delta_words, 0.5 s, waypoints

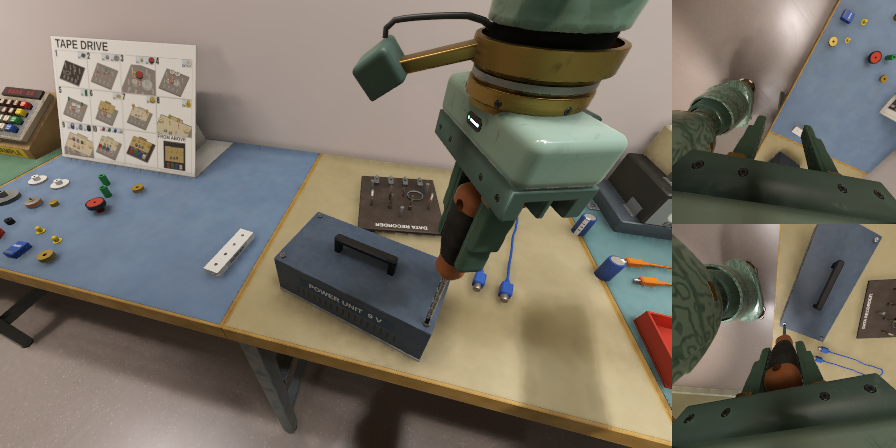R 109 181 174, 0 100 0, -7 0 100, 33. L -360 131 235, 0 100 0, 0 0 100, 50. Base. Head 0 43. Camera 1255, 0 68 73, 100 0 0

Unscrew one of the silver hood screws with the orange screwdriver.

R right 2 down 3 ccw 63 close 32 L right 0 B500500500
